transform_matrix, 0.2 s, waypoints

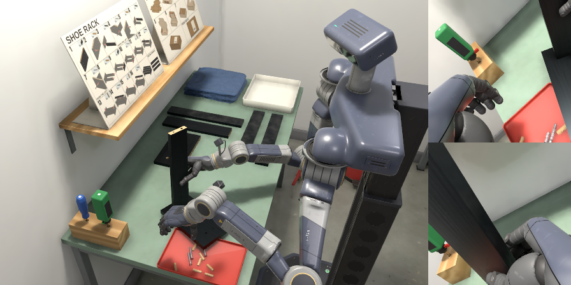R 552 113 151, 36 84 -40, 91 -41 -3, 9, tips 15 32 124, 21 56 125, 2 56 125, -13 55 121, -28 54 109. L 458 324 152, 0 -1 -100, -98 17 0, 67, tips 15 -6 125, 21 -88 125, 4 -88 125, -13 -87 121, -27 -89 109. Base. Camera 130 1003 1093, 24 -75 -62, -95 -31 0
right matrix: 0.193 0.911 0.364 0.552 0.356 -0.411 0.839 0.113 0.914 -0.032 -0.404 0.151; gripper: 0.009; thumb: 0.015 0.032 0.124; index: 0.021 0.056 0.125; middle: 0.002 0.056 0.125; ring: -0.013 0.055 0.121; little: -0.028 0.054 0.109
left matrix: -0.173 -0.985 -0.002 0.458 -0.985 0.173 -0.008 0.324 0.008 0.000 -1.000 0.152; gripper: 0.067; thumb: 0.015 -0.006 0.125; index: 0.021 -0.088 0.125; middle: 0.004 -0.088 0.125; ring: -0.013 -0.087 0.121; little: -0.027 -0.089 0.109
base: 0.000 0.000 0.000

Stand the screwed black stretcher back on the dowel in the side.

right matrix: 0.171 0.937 0.303 0.560 0.362 -0.346 0.865 0.110 0.916 -0.038 -0.399 0.154; gripper: 0.000; thumb: 0.022 0.079 0.094; index: 0.019 0.028 0.110; middle: 0.005 0.042 0.118; ring: -0.012 0.049 0.119; little: -0.027 0.052 0.109
left matrix: -0.185 -0.983 -0.009 0.458 -0.983 0.185 0.000 0.324 0.001 0.009 -1.000 0.153; thumb: 0.015 -0.006 0.124; ring: -0.013 -0.088 0.121
